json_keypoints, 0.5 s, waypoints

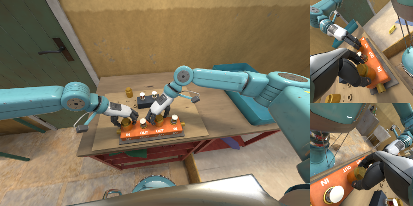R 400 -62 114, -2 0 -100, -37 93 0, 49, tips 15 15 124, 24 78 125, 6 78 125. L 400 90 112, 1 1 -100, -15 99 1, 49, tips 15 -15 124, 24 -78 125, 7 -79 125. Base. Head -8 51. Camera 159 -10 536, 62 -8 -78, -13 -99 0
{"right": {"points": [402.2, -61.7, 233.5, 412.4, -94.0, 113.4, 387.3, -30.1, 113.7], "thumb": [15.0, 14.6, 124.4], "index": [23.7, 78.2, 125.2], "middle": [6.4, 78.2, 125.0]}, "left": {"points": [398.5, 88.2, 232.0, 394.6, 123.6, 112.4, 405.0, 55.5, 111.7], "thumb": [15.4, -14.8, 124.4], "index": [23.6, -78.5, 125.3], "middle": [6.6, -79.1, 125.4]}, "base": [0.0, 0.0, 0.000], "head": [-0.132, 0.893]}

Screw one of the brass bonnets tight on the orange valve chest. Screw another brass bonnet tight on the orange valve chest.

{"right": {"points": [400.0, -59.0, 233.4, 428.7, -69.4, 113.5, 370.3, -54.3, 113.4], "thumb": [15.0, 19.6, 124.4], "index": [23.7, 73.2, 125.2], "middle": [6.4, 73.4, 125.0]}, "left": {"points": [399.2, 87.7, 232.1, 372.1, 103.0, 112.4, 426.2, 76.1, 111.9], "thumb": [15.4, -19.8, 124.4], "index": [23.6, -73.5, 125.3], "middle": [6.6, -74.1, 125.4]}, "base": [0.1, 0.0, 0.000], "head": [-0.131, 0.892]}
